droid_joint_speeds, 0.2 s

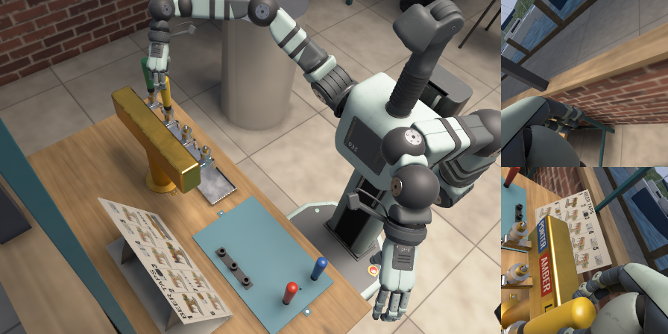R joints 155 46 -22 56 -42 -74 -49, 478 -510 379, -1 0 -100, 70 71 0, 29, tips 12 18 105, 20 60 106, 5 60 106, -8 34 55. L joints 165 4 17 71 74 -47 -13, 499 300 542, 1 0 -100, -66 -75 -1, 81, tips 13 10 103, 18 -89 104, 3 -89 105, -11 -90 102. Torso joints 690. Base. Camera 862 337 1237, -39 -43 -81, -80 60 7

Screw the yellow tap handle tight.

[-0.05, 0.05, 0.10, -0.08, 0.01, -0.11, -0.05, 0.86, 0.000, -0.023, -0.005, 0.000, -0.010, 0.000, 0.000, 0.016, 0.001, 0.000, 0.000, 0.000, 0.01, 0.00, 0.00, 0.01, 0.00, 0.00, 0.00, 0.00, 0.000, 0.000, 0.000, 0.000, 0.000, 0.000, 0.000, 0.000, 0.000, 0.000, 0.000, 0.000, 0.000, 0.000, 0.000, 0.00]
